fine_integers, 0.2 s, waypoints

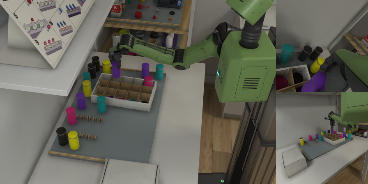R 546 -462 167, -1 -1 -100, 46 -89 1, 37, tips 14 18 124, 24 71 126, 6 70 125, -10 42 56. Base. Camera 496 1047 1293, -3 -75 -66, -100 4 0
54555,-46201,16671,30391,7453,-160,3721,1436,1806,12403,2393,7051,12561,612,7004,12479,-995,4230,5613,0,0,0

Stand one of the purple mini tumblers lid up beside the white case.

54578,-46124,15552,30337,7579,-28,2277,1556,3190,12144,2282,6184,12375,599,6542,12392,-990,4152,5658,1,0,-1
